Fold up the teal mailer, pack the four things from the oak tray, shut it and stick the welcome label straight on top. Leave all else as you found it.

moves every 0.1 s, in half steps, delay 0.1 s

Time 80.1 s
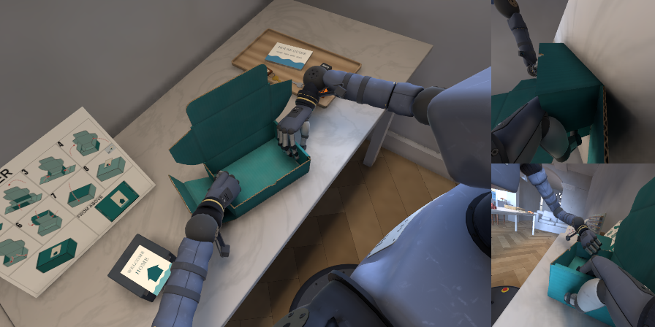C557 R512693376501582442424463446007t514532625i521555626m504553625r488552621l472553609e592654378 L454694357455556570416500446000t519464608i520451607m506454562r490457556l478458551e441655235

Rt505527490i499487495m500495498r500499499l499499500
Rt507540481i499480491m500492496r500497499
Rt508544477i499477489m501490495r500497498l501497499
R502512502i499477489
R504520501r500498499
R506528501t507543477r500499500
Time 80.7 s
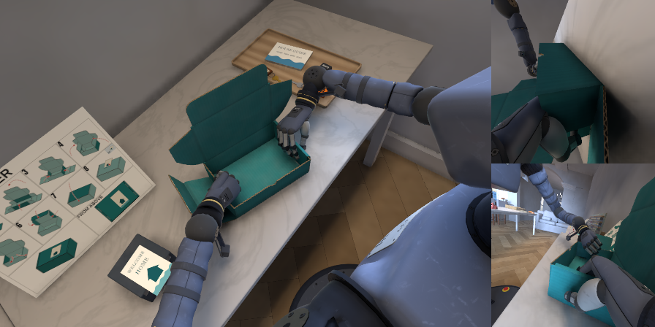C557 R512693377501582443424463446004t515534625i521554626m505552625r488550620l472551609e592654378 L454694357455556570416500446000t519464608i520451607m506454562r490457556l478458551e441655235

R508536498i498476488m499490494
R510544498
R510550498491504496500t505542477m500490495r501498499l501499500
R510550498
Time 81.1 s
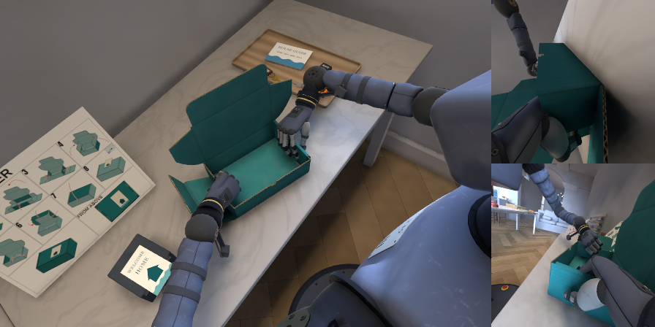C557 R512694377500583444425463445003t517535624i521555626m502551624r488550620l472551609e592654378 L454694357455556570416500446000t519464608i520451607m506454562r490457556l478458551e441655236

hold
hold
R511552496t502535483i499479491m501492496r500499500
R511556496t501527488i499483493m501494497r499500500e502512489
Rt500521492i500487495m501496498r499501500e501512487
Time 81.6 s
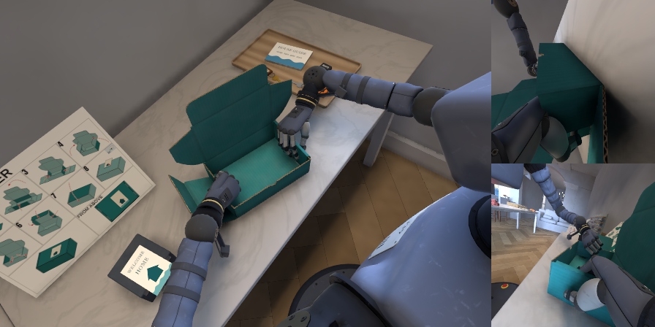C557 R512694377500583445426463444003t518536624i521555626m504552625r488550620l472550609e591654378 L454694357455556570416500446000t519464608i520451607m506454562r490457556l478458551e441655236

Rt499517494i500489496m500497498r500501500
Rt498514496i501490497m500498499r500501501
Rt498513497i499491497r500501501l501500500
R511544496t498511497
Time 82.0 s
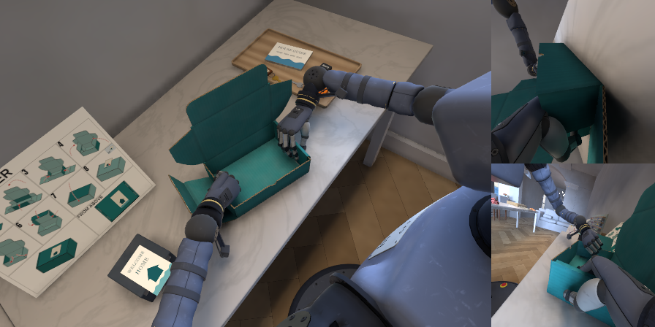C557 R512694377499584446426463444004t519535624i522556626m504553625r488552621l472550609e592653378 L454694357455556570416500446000t519464608i520451607m506454562r490457556l478458551e441654236

R511536496t497511497i499492497m500498499
R510526498t497510498i500492498
R508516498i500493498m500499500
R506506501t498509498
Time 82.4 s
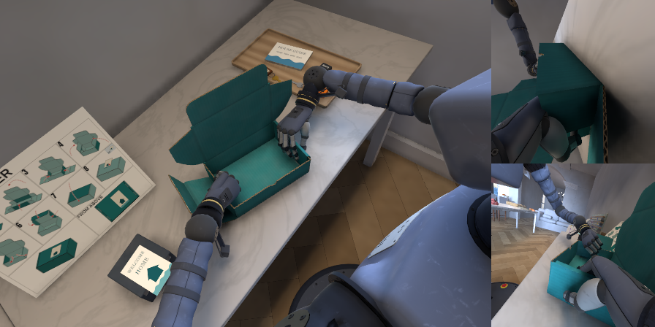C557 R512694377500584445425464444006t517534625i521556626m504553625r488552621l473551609e592654378 L454694357455556570416500446000t519464608i520451607m506454562r490457556l478458551e441654236

R504500501
R502500502t500510497l500501500
R503502504t501510497i499494498
Rt502510497
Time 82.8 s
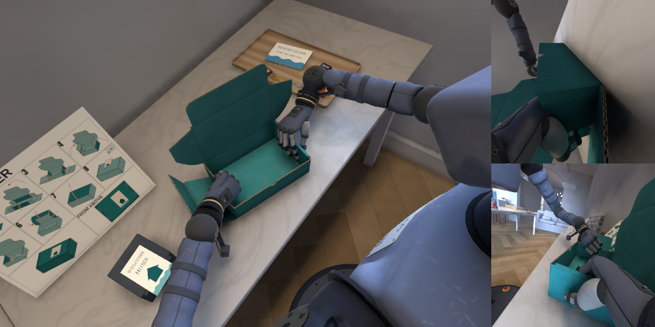C557 R512693376502582443424464446007t515532625i521556626m504553625r488552621l473552609e592654378 L454694357455556570416500446000t519464608i520451607m506454562r490457556l478458551e441655235

Rt503511497
hold
Rt504515496i500493498m500498499
Rt505527490i499486495m500495497r500498499
Rt507540481i498479491m501491495r500497499l500498500
Rt508544476i498476488m501490494r501496498l500498499
R503506504t507544476m501490495
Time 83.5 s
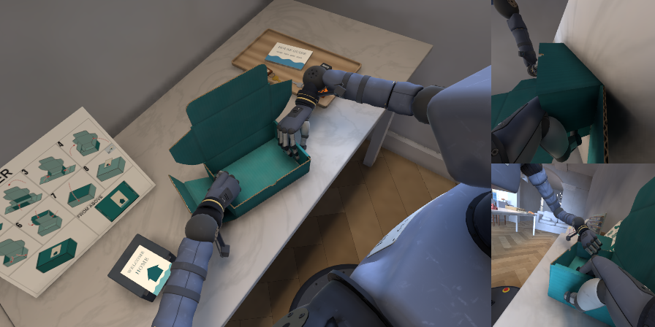C557 R512693376502582442424463446005t515534625i522555626m504552625r488551621l472552609e592654378 L454694357455556570416500446000t519464608i520451607m506454562r490457556l478458551e441654235

R505512503l500498499
R507520503i497476488l500499500
R506528501m499489494
R508536500
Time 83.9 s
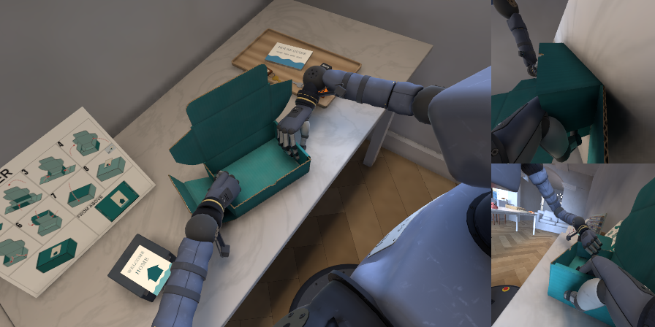C557 R512693377501582443425463446004t516535625i522555626m506552625r488550620l472550608e592654378 L454694357455556570416500446000t519464608i520451607m506454562r490457556l478458551e441654235

R510544500t504542476i497475488m500490494l501499500
R512550500
R512550498
R512550498
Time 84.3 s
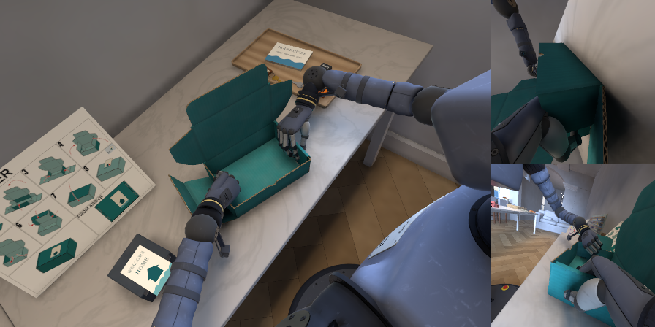C557 R512694377501583444425463445003t518536624i522555626m503551625r488550620l472550609e591654378 L454694357455556570416500446000t519464608i520451607m506454562r490457556l478458551e441654236

hold
hold
L497504507500500500500
hold
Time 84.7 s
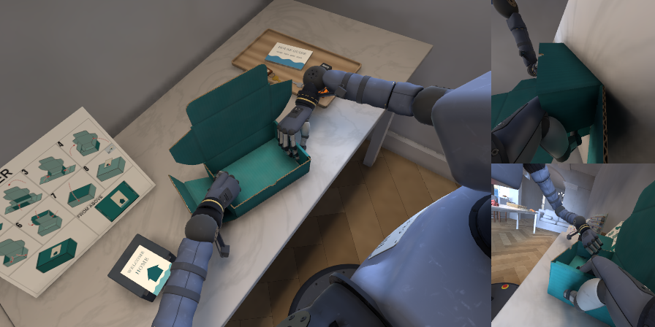C557 R512694377501583445425463444003t518536624i522555626m504552625r488550620l472550609e592654378 L454694357455556570416500446000t519464608i520451607m506454562r490457556l478458551e441654236

hold
hold
hold
L499504506498500500500
hold
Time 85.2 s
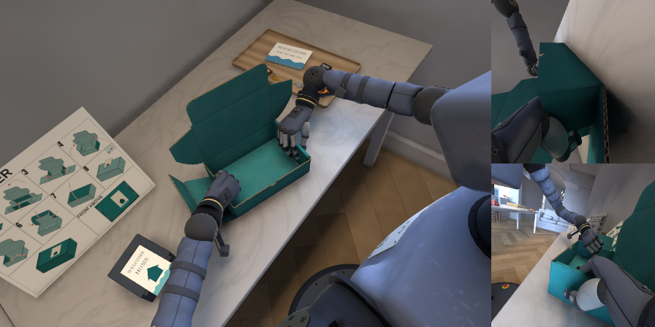C557 R512694377501583445425464444003t519536624i522556626m504552625r488550620l472550609e592654378 L454694357455556570416500446000t519464608i520451607m506454562r490457556l478458551e440654236

hold
L497506505502500500500
Rt502538480i497475489m501490495r500498499 Lt501480487i503514489
Rt501534483i497478490m501491495r500499500 Lt500492496i501506496
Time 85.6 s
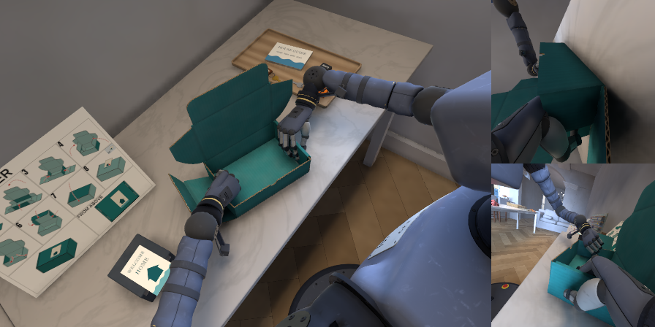C557 R512694377501583445425463444003t519537624i522556626m504552625r488550620l472550609e592654378 L455693358455557569416500446000t519464608i520451607m506454562r490457556l478458551e440654236

Rt501532485i498479491m501492496 Lt500501500i500499500
Rt500529487i498480492 Lt500502500i499498501
Rt500528489i499481493m501493497 Lt500503500i499497501
Rt500527489i503482493 Lt500504500i499496501
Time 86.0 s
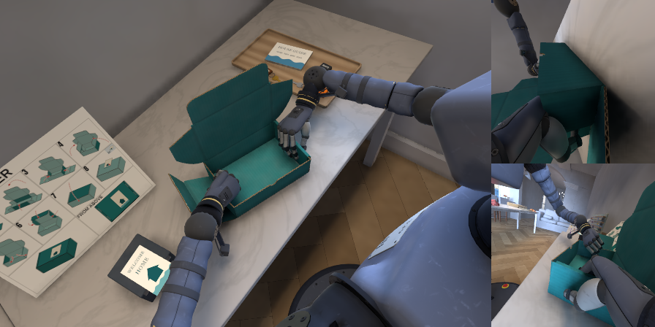C557 R512694377501583445426463444003t519537624i517555626m504553625r488551621l472550609e592654378 L454693358455557569416500446000t519466608i519449608m506454562r490457556l478458551e440654236

Rt500526489i503483493 Lt500510500i499487500m500500504r500501502l500500502
Rt499526490i500483493 Lt499511499i499487500m500501506r500502506l501502505
Rt498525490m500494497 Lt498509498m500502511r500501505l500501503
Lm500503511r500501503l501502505
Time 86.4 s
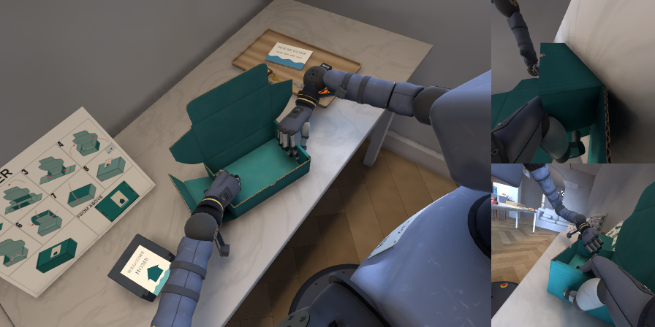C557 R512694377500584446425464444003t520536624i522556626m504552625r488551621l473550609e592654378 L455693357456557569416500446016t518477608i518437608m506455565r490459560l478459554e440654236

R511544496i498483494 L495506507498500498500t499499499m499500512r500502503
R509538496489504494500 L496498503481500490500t500496500r500502504
R505530497491502496500t498524491 L498488498460500474500t500495500m499498509l500500502
R502522498493500497500 L497474496448500464500t500495499r500500502
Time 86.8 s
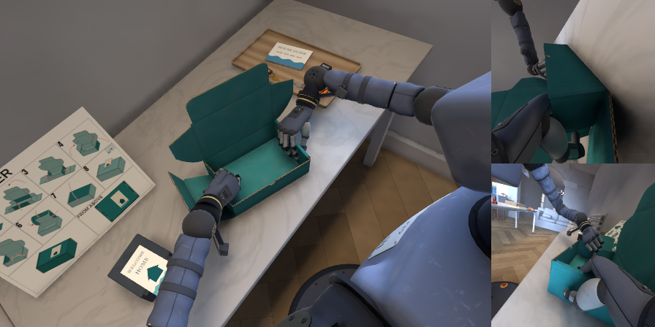C557 R512694377500584446425464445003t520537624i520557627m504553625r488551621l473550609e592654378 L455692356459564564416500446015t517476606i518435608m506457576r490461564l479461558e439652237

R498516498496498499500 L495462497447500460500t500496500m500499504r500499501
R497514496 L496456493449500460500m501501502r500499501
L494454489453500459500m501501497
L485442479460500455500m500501496
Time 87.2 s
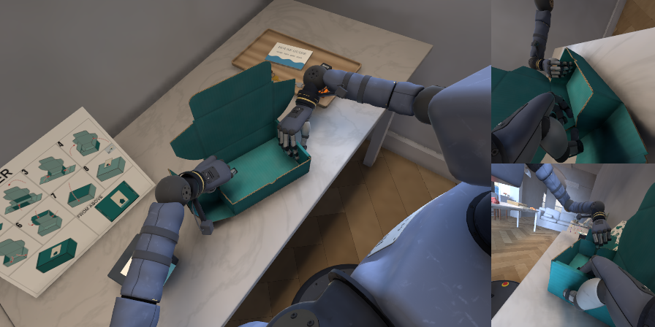C557 R512694377501584446426464443003t520537624i520556627m504553625r488551621l473550609e592654378 L456685354482592534416504446011t517472606i518435608m506456582r490460565l478461559e431643247

R497514496 L479430470468502454500m500500494
L471426459479504457500m500500496
L464428454488506464500
R500514498 L458440454496504472500m500500499
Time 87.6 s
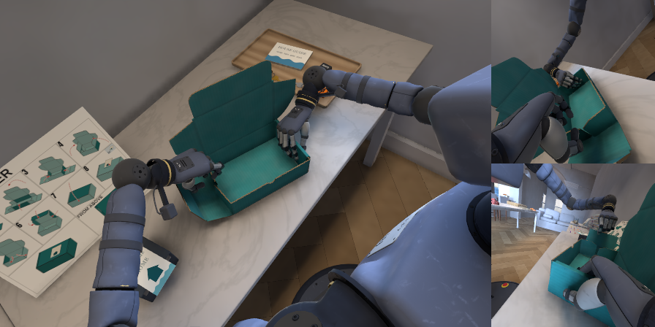C557 R512694377501584446426464444003t520537624i520556627m504553625r488551621l473550609e592654378 L452670345513598515419519445011t517471606i518435608m506457575r490460566l478461559e429637251

L452452455502502481500
L452462455505500487500
L455466458508500488500
L468478474
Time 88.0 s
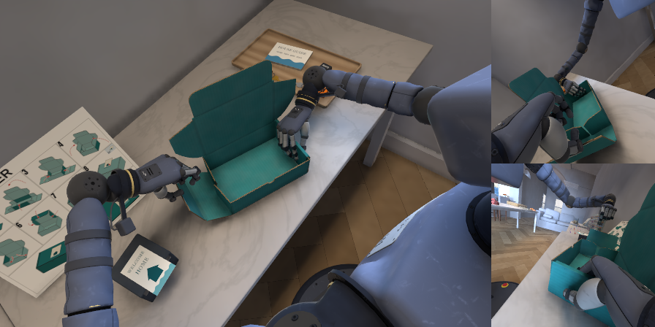C557 R512694377500584445426464444003t520537624i520556627m504553625r488551621l473550609e592654378 L443659335526595517421531447011t517471606i518435608m506457575r490460566l478461559e427633243

L483490489502500498500
hold
L498502500
hold
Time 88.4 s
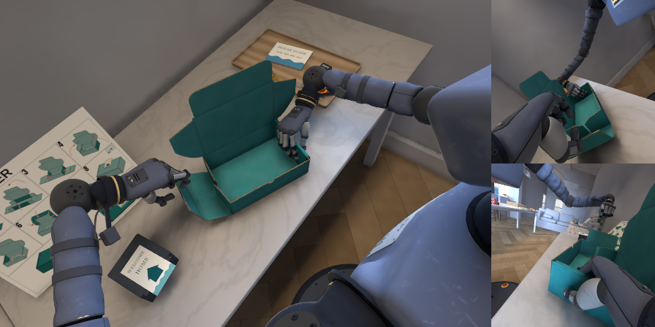C557 R512694377500584445426464444003t520537624i520556627m504553625r488551621l473550609e592654378 L440657333528594519422534448011t517471606i518435608m506457575r490460566l478461559e427632240

hold
Li499500500
Lt501502504i499497505m500500503r500500501
Lt501512513i499485514m499496519r500502511l501501504
Lt502527517i500471516m498475541r499492536l501501523
Lt498532513i502467509m498451545r497459553l498480545
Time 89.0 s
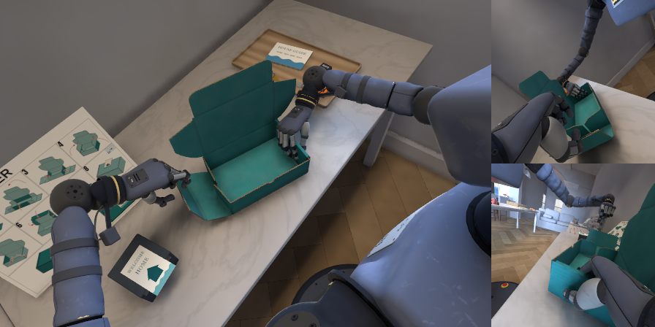C557 R512694377500584445426464444003t520537624i520556627m504553625r488551621l473550609e592654378 L440657333528594519422534448017t518475612i517429615m506457580r490461569l479461560e427632240

Lt499529504i504479503m499443530r498441543l491446542
Lt497516499m500465510r499448519l492440521
Lt498507498i502496499m500481500r500472502l496460500
Li501497499r500485498l501484494
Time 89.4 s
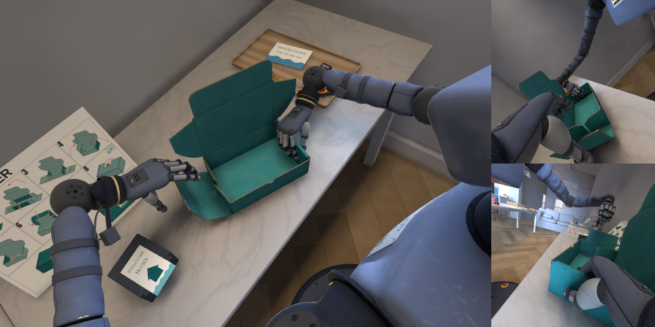C557 R512694377500584445426464444003t520537624i520556627m504553625r488551621l473550609e592654378 L440657333528594519422534448096t517510624i520397625m504401626r488408623l472415610e427632240

Ll500491495
hold
Ll499494497
hold
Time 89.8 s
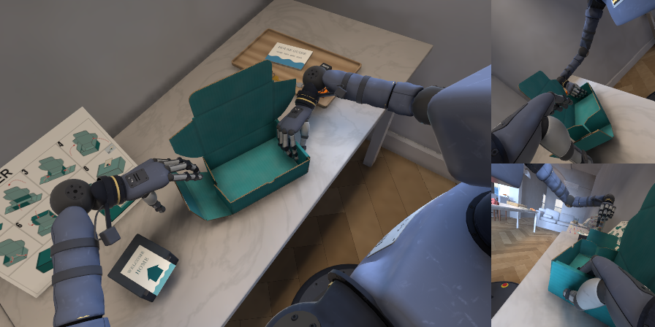C557 R512694377500584445426464444003t520537624i520556627m504553625r488551621l473550609e592654378 L440657333528594519422534448096t515512623i521394624m504394625r488394622l472400604e427632240

hold
L475520499501502496500t500492502i500506502m500503500r500504500l500503502
L453540498504506491500t500483502i500516502m500512500r500512500l500509505
L444550495506508491500t500484501i500515501m500512500r500512500
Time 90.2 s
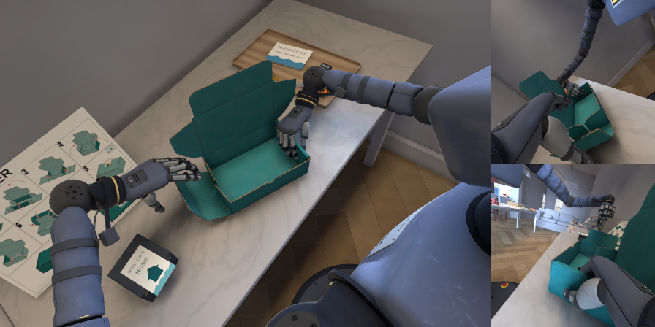C557 R512694377500584445426464444003t520537624i520556627m504553625r488551621l473550609e592654378 L438658332529594519422535448096t515511623i521395624m504394625r488394622l472396603e427632240

L444548495506508491500t500488500i500510500m500512500r500512500l501509504
L444546495504508491500t500490499i500508499m500512500r500512500l501509503
L448548497504506491500t500487500i500510500m500512500r500512500l501510502
L469556500505504493500t500488500i500511500m500512500r500512500l500512501
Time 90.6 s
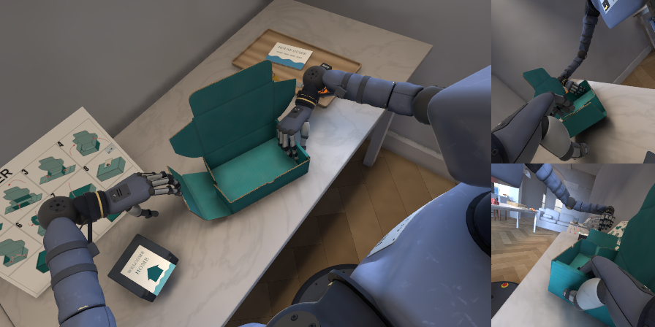C557 R512694377500584446426464444003t520537624i520556627m504553625r488551621l473550609e592654378 L426668331537590522422543454067t515493624i521412626m504410625r488411622l473409608e428636247

L495560505505502493500t500496500i500510500m500511500r500511500l500511500
L522546516498502502500t500498500i500505500m500505500r500505500l500504500
L540526526493500514500t500498500i500504500m500504500r500503500l500503500
L554508532490500519500t500496500i500503500m500501500r500501500e498498488
